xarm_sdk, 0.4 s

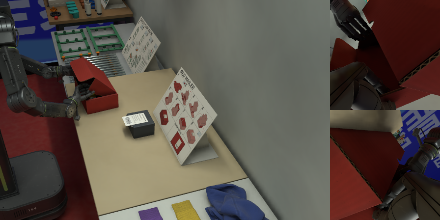R 432 -198 122, 98 9 15, -7 99 -9, 0, tips 15 25 104, 17 36 103, 4 34 103, -10 49 101, -23 53 92. L 453 -8 149, 98 15 13, -13 98 -15, 0, tips 12 -24 103, 17 -33 102, 3 -36 104, -10 -46 101, -23 -51 91. Base. Camera 28 -1821 1241, 37 71 -60, 90 -44 4
right.set_servo_cartesian([432.5, -197.6, 122.5, -29.8, 80.0, -25.2])
right.set_gripper_position(0)
right.move_thumb(15.4, 24.5, 103.6)
right.move_index(17.1, 35.7, 103.1)
right.move_middle(4.1, 33.8, 103.1)
right.move_ring(-10.4, 48.6, 100.7)
right.move_little(-22.5, 52.7, 91.7)
left.set_servo_cartesian([453.1, -7.9, 148.6, -50.0, 78.5, -41.9])
left.set_gripper_position(0)
left.move_thumb(11.8, -24.1, 103.5)
left.move_index(17.0, -33.5, 102.1)
left.move_middle(3.3, -35.6, 104.2)
left.move_ring(-10.5, -46.0, 101.0)
left.move_little(-22.7, -50.5, 90.9)
base.move(0.0, 0.0, 0.0)

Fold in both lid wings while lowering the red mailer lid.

right.set_servo_cartesian([430.3, -197.2, 122.9, -30.2, 80.1, -25.4])
right.set_gripper_position(25)
right.move_thumb(15.3, 21.8, 103.9)
right.move_index(17.2, 39.1, 104.5)
right.move_middle(3.6, 36.4, 103.4)
right.move_ring(-10.4, 51.7, 100.7)
right.move_little(-22.5, 55.8, 91.7)
left.set_servo_cartesian([453.8, -7.5, 146.6, -51.0, 78.6, -42.9])
left.move_thumb(17.8, -49.1, 93.5)
left.move_index(15.4, -21.9, 94.8)
left.move_middle(5.3, -26.6, 97.2)
left.move_ring(-10.5, -45.0, 101.0)
base.move(0.1, 0.1, 0.0)
